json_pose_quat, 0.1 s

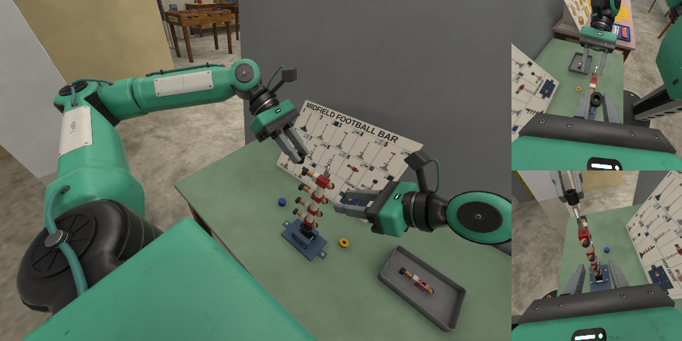R 460 86 245, 7 81 -59, 100 -8 1, 46. L 445 216 321, -3 -80 -60, -100 3 0, 23. Base. Camera 115 56 608, 54 48 -69, 66 -75 0
{"right": {"position": [0.460, 0.086, 0.245], "rotation": [0.305, -0.653, -0.606, -0.337], "gripper": 0.046}, "left": {"position": [0.445, 0.216, 0.321], "rotation": [0.323, 0.622, -0.641, 0.312], "gripper": 0.023}, "base": [0.000, 0.000, 0.000]}

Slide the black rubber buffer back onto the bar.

{"right": {"position": [0.476, 0.070, 0.199], "rotation": [0.304, -0.653, -0.606, -0.337]}, "left": {"position": [0.443, 0.200, 0.350], "rotation": [0.326, 0.621, -0.641, 0.313], "gripper": 0.020}}
